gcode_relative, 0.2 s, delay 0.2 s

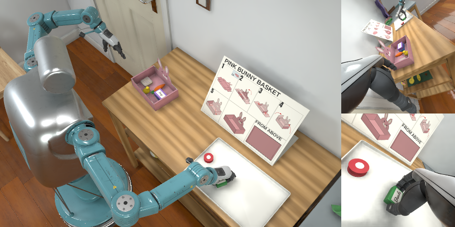R 486 -588 21, 1 0 -100, 96 -27 1, 40, tips 15 17 124, 21 71 126, 4 72 125. L 482 233 132, -1 1 -100, -42 91 1, 72, tips 15 12 123, 16 -106 123, 7 -44 75. Base. Camera 109 -930 1268, 27 49 -83, 80 -59 -8

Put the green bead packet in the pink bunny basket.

T1 G91 G1 X-0.3 Y0.6 Z15.5 A0.0 B0.0 C0.0 S25.4
T2 G91 G1 X0.0 Y0.0 Z0.0 A0.0 B0.0 C0.0 S71.4
